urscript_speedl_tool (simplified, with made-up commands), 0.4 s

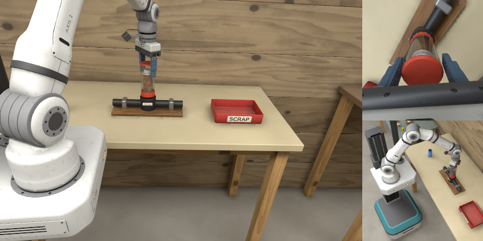R -116 370 991, -1 100 0, -64 -1 77, 67. Base. Camera 552, 3 52 86, 100 -5 0

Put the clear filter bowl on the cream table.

speedl(in_tool([0.001, -0.001, -0.001, 0.01, -0.01, 2.13]), a=5)
rq_move(101)
set_base([0.000, 0.000, 0.000])
